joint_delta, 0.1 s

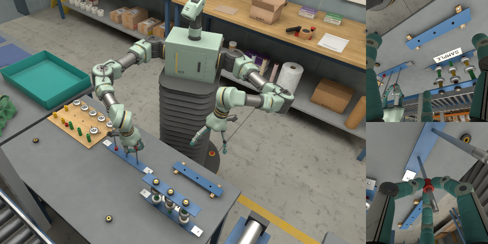R joints 93 25 -97 71 -108 110 33, 552 -144 126, -22 9 -97, -90 38 24, 12, tips 0 -13 145, 12 8 147, -12 8 146. L joints 92 44 -74 106 -125 116 92, 505 184 232, 13 -17 -98, 39 91 -11, 142, tips 0 82 147, 71 -41 147, -71 -41 147. Torso joints 351. Base. Camera 1323 220 1136, -70 -13 -70, -24 97 5

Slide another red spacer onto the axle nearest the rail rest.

R459449471334552553353488t500507497i488493493m510495495 B500500500
